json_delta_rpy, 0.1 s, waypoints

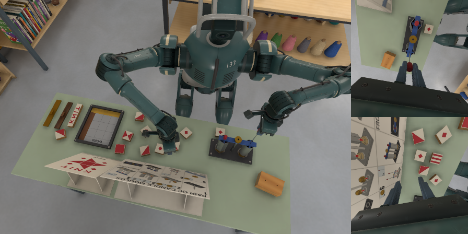R 443 -177 974, 0 0 -100, -97 -26 0, 46. L 379 189 1077, 1 0 -100, -99 13 -1, 15. Base. Camera 774 -107 1890, -46 -5 -88, -9 100 -1

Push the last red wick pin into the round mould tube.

{"right": {"position": {"x": -0.2, "y": 0.6, "z": 0.0}, "rotation": {"roll": 0.1, "pitch": 0.5, "yaw": 0.4}}, "left": {"position": {"x": 0.7, "y": 0.4, "z": -80.0}, "rotation": {"roll": 0.0, "pitch": 0.1, "yaw": 0.0}, "grip": 0.00}, "base": {"forward": 0.0, "left": 0.7, "turn_left": 0.0}}
